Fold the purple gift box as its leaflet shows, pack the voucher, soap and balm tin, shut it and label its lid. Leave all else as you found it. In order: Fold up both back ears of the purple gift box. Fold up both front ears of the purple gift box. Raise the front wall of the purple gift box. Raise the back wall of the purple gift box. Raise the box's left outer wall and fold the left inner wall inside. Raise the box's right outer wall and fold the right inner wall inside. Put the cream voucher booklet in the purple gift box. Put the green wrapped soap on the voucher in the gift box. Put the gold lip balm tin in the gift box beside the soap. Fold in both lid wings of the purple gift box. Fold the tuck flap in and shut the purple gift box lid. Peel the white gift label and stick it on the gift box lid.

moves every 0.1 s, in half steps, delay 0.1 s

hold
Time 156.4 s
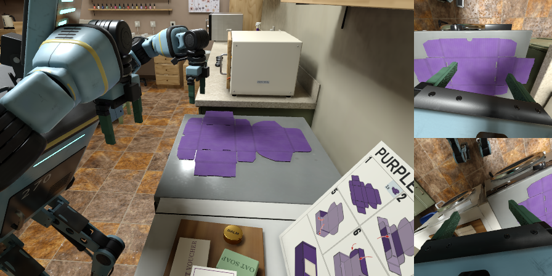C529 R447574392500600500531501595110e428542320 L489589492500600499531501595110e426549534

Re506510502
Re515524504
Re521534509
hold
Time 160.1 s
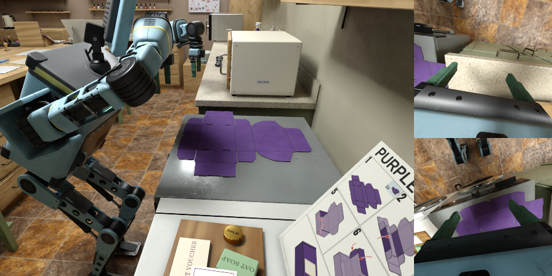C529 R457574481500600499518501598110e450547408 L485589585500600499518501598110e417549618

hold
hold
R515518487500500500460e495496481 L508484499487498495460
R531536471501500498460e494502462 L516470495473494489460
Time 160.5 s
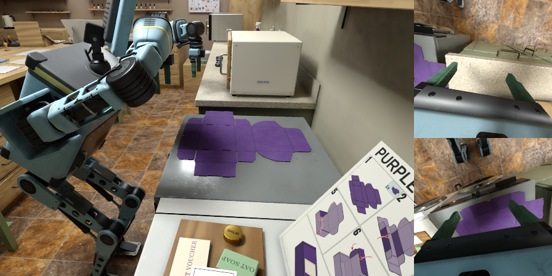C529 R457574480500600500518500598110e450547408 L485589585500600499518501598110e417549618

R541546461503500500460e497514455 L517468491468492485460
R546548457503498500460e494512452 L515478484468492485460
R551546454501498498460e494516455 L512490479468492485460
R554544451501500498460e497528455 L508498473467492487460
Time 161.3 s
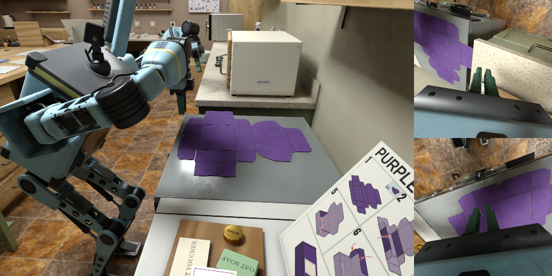C529 R477592462501600502517498599008e449555390 L489584574521587456511542590001e420579624

R544516456 L506526431487496495500
R531510471500498500500 L507516452496498499500
R523508477 L508510463e492458507
R523510477498498499500 L509510466499498502500e500470503
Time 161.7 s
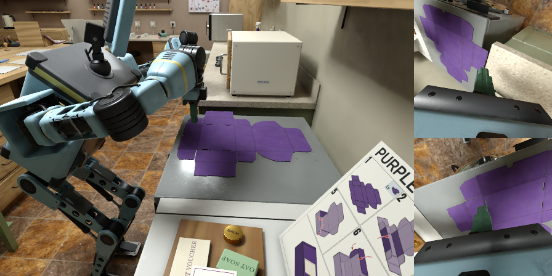C529 R488596452501600503515497599000e448560385 L491590558526581448510552585000e424587623

R526510477 L510512467
R530512475 L520512465503498502500
R533516470500498500500 L529512459509500505500
R536518467 L534510453511500506500
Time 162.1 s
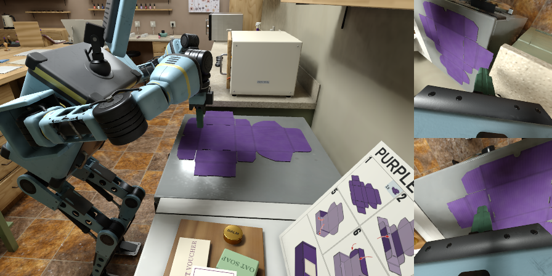C529 R494599446502600502514498599000e448562384 L494592550525582449508551586000e436593618

R539522460500498500500 L542514449517500508500
R547528453497498500500 L558520449523502510500e598494429
R556534447497496500500 L572524447526502513500e586470432
R557536446497496500500 L577530453529502512500e573458435
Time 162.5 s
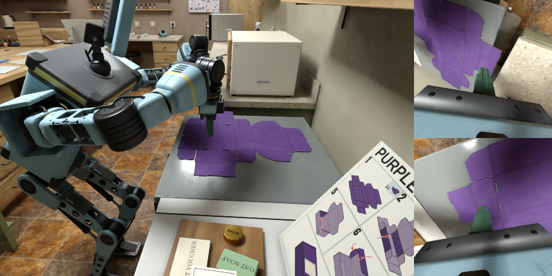C529 R503604437501600501512498599000e449566383 L505596539519590461506538592000e456593603

R557534443 L578538462530504513500e566450435
R559534444497498500500 L579546470530504513500e556452435
R559530444497496500500 L581550474529502512500e549454431
R557528446 L580554479527504511500e546462424
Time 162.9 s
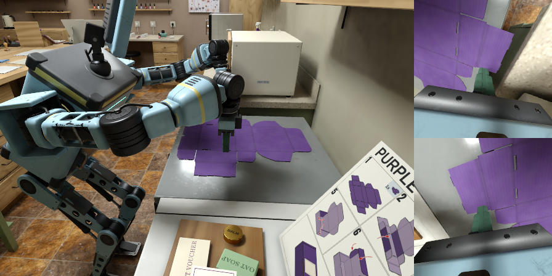C529 R516611425500600500510500600000e451569386 L521604530508598483506517598000e469583588

R552526449497498500500 L572556483525504510500e540482422
R548522454497498500500 L564552486521502509500e536496421
R536512467 L545538492513502505500
R517506485 L520520498
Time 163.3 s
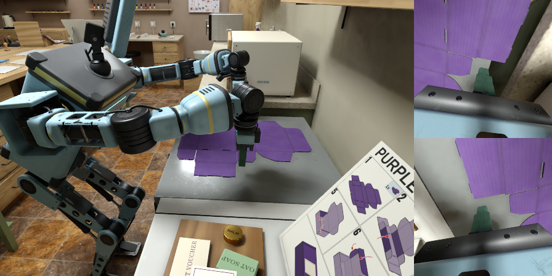C529 R527616414499600499508501600000e454572393 L536615526500600500508500600000e477580572

L504508501
R499498502 L499502502500500500500
L500502500
hold
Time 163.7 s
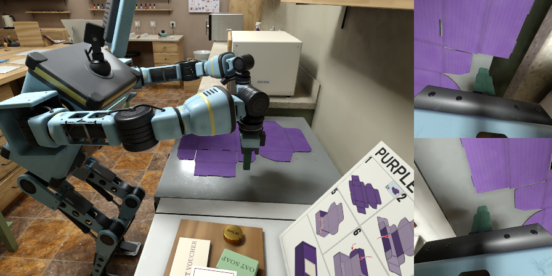C529 R528617414500600498508502600000e454572393 L537616526500600502508498600000e477580571

hold
hold
R505520509 L503522487
R510538516 L504540475
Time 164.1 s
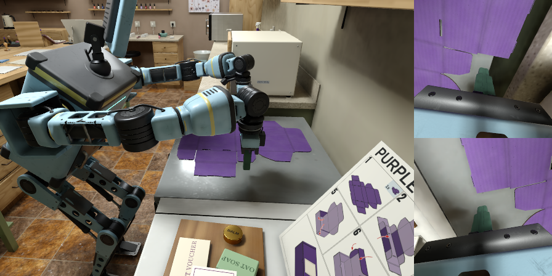C529 R529618414500600498508502600000e455572394 L538618525500600502508498600000e478581570

R509536515499498502500 L504538478
R504522508 L502522491
R500512503 L500514497
R499510502 L498512499
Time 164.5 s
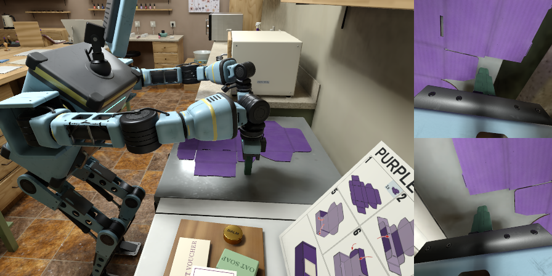C529 R530624416500600498507502600000e456575396 L538624522500600502508498600000e478584569

R500508500
L500508500
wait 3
R500502500 L494504498500500500500
R499500502 L491500495
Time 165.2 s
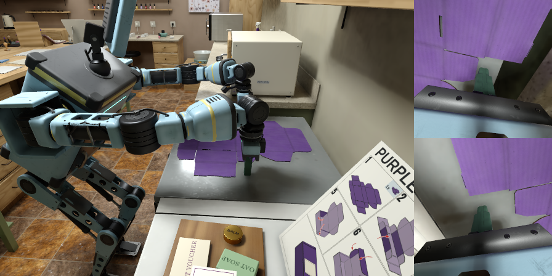C529 R530624416500600498507502600000e456575396 L538624522501600501508499600000e478584569

R499500502500502500500 L490500490
L491500485
L494500478
L497500472
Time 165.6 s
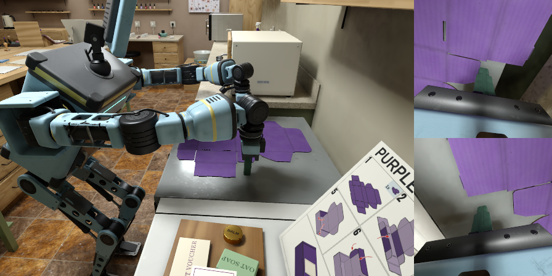C529 R530624416500600498508502600000e455575396 L536624520501600502508498600000e478585569

R501500498 L498500470
L498500470
L498500470
L499500469
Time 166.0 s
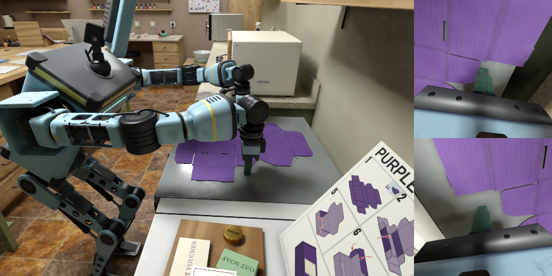C529 R530624416500600498508502600000e456575396 L535624513500600501508498600000e479585564

L498500470e505492481
L498500473
L505500491
L509500507
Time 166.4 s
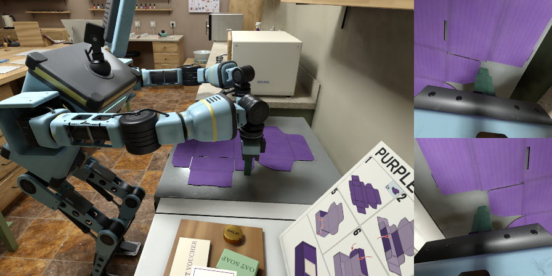C529 R530624416500600498508502600000e456575396 L535624508500600502508498600000e480584560

L507500511
hold
hold
R500500500
hold
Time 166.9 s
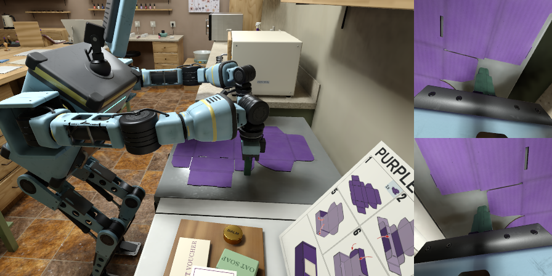C529 R530624416500600498508502600000e456575396 L536624509500600501508499600000e480583561

hold
R489500501500502500500 L502500497500504500500
R479500504500506500500 L502500494500508500500
R484502508 L501500488
R495502513 L498502486
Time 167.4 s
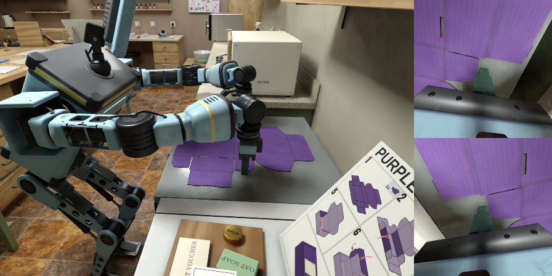C529 R527624417500600498511502599000e454575392 L536624508500600501512499599000e481583560

R500504513 L500506490
L499504494
R501492511504500501500 L499492492497502500500
R502478514507498501500 L499478489494502501500
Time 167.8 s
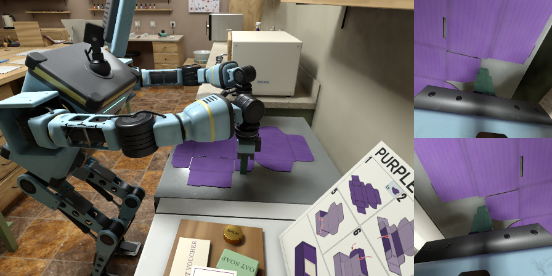C529 R527624418500600498512502599000e454575392 L536624507500600502512498599000e481583559

R502464520512498497500 L498464483489500501500
R502462524517498498500 L496462479483500502500
R501474521514498498500 L496474479486502502500
R502494514 L499492489
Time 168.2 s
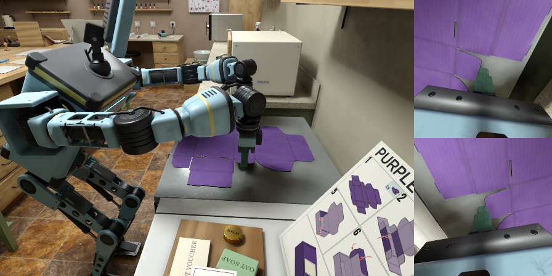C529 R527616420501600506511494599000e454573392 L536617505500600494511506599000e481581559

R499514494500500500500 L501512506500502500500
R498528480494500501500 L503528522506500499500
R498536480494500501500 L501536521506500499500
R499534492496500502500 L501534508504500501500
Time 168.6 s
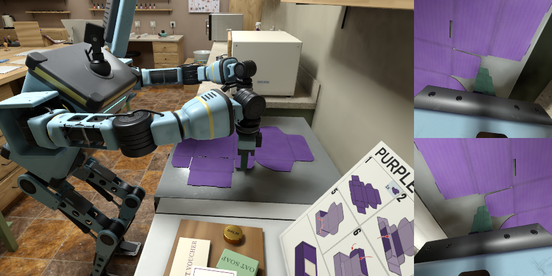C529 R527621417500600503511497599000e453575390 L537621508500600497512503599000e480583561

R501522506500500500500 L501522493500500500500
R503506515503500500500 L500506484
R502490514506500499500 L498490486494500501500
R502480514508498499500 L497480488492500501500
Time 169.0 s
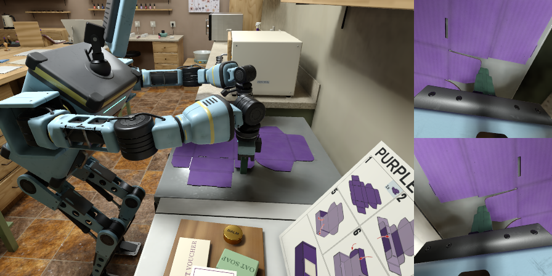C529 R527623418500600503511497599000e454576391 L537624507500600497512503599000e480585560

R502472517512498497500 L498472483487500500500
R501470521514500498500 L497470478484500500500e500486503
R502472527517500498500 L497472472483500502500
R504476534520500498500 L495474468480500502500
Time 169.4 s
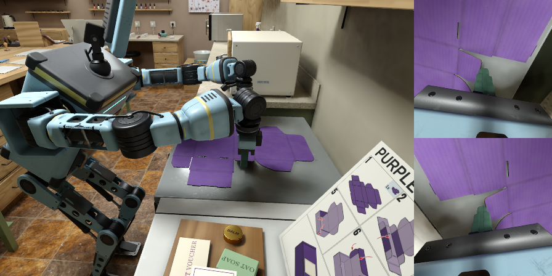C529 R527617421502599513511487598000e453574390 L536617504499599487511513598000e480582561

R505480539518500499500 L495478461480502502500
R506484545516500500500 L496486456483502502500
R506488548514500498500 L496490454486500502500
R506494551514500498500 L494494449487498500500
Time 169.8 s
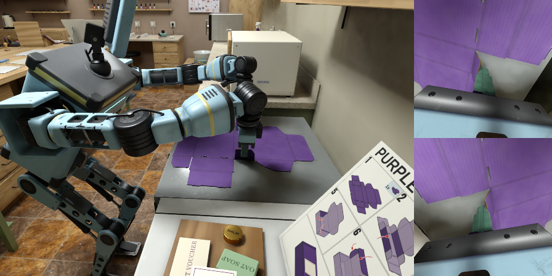C529 R528613430503597525511475596000e454574393 L535613495497597475512526596000e481582558

R507504553510500497500 L493504447492500501500
R507516553 L495516448
R505528549499500502500 L495528451502500501500
R506536541496500502500 L495536458504500498500
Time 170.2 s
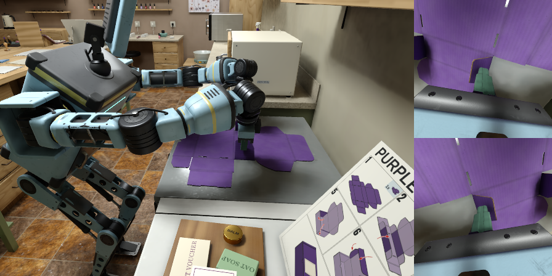C529 R529615441503596529511471595000e456576398 L534616484496596471512529595000e482584551

R505536529493500499500 L498536470507500498500
R502532520493500499500 L498532480507500501500
R500520510 L500520490
R500506500497500500500 L500506500503500500500
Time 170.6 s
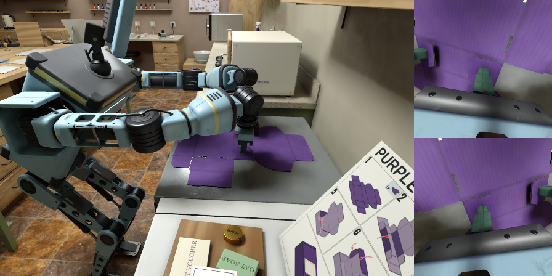C529 R530622446503597525511475596000e457578402 L533622479497597476512525596000e482586547

R499474479494500501500 L503474522506500499500
R494448455489500501500 L504448546510500497500e501462518
R482446435483500502500 L498446567515500497500e497458536
R469462430480500502500 L485462575520500498500
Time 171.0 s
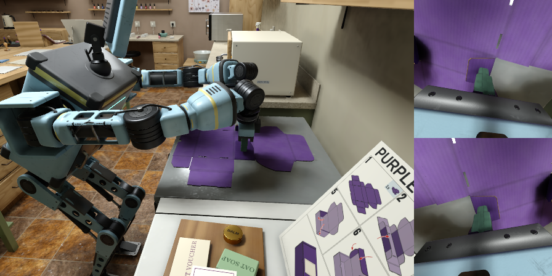C529 R528614438502599517511483598000e456573400 L533614488498598483512517598000e482580551

R451482446483500502500e476480430 L461484563518500499500
R431496471486500502500e470486421 L437494542514500498500e489492563
R412502482490500503500 L420502537510500500500e484492569
R407504483492500501500 L415504538507500501500e479478572
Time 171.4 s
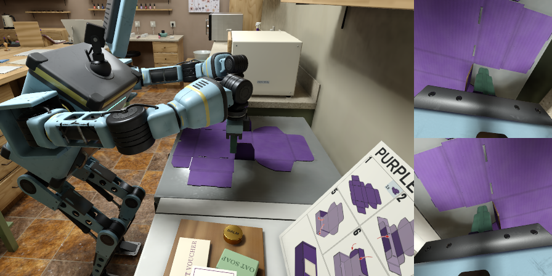C529 R514611429501600506511494599000e450569383 L522611499500600494512506599000e479578564

R405510479493500502500 L411512542507500501500e476484573
R406512475493500502500 L412512545507500501500e474496569
R407510473493500502500 L413512546506500502500e472504565
R407510476493500502500 L414512545506500502500
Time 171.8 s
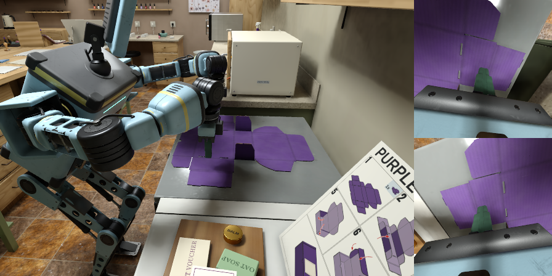C529 R494614424501600500511500599000e440570368 L503614509501600499512501599000e473577580

R408518481 L414520539506500502500
R410526488499500502500 L414526532
R435522495 L438522518
R473510499 L472510506
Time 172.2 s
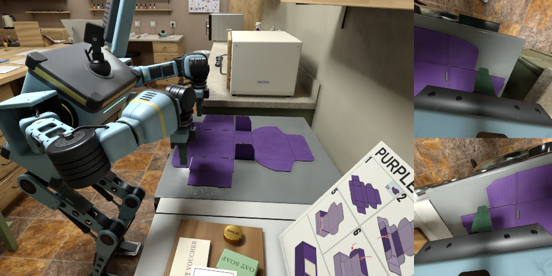C529 R476618421501600498511502599000e431573358 L486618516501600502512498599000e468579590

hold
hold
hold
hold
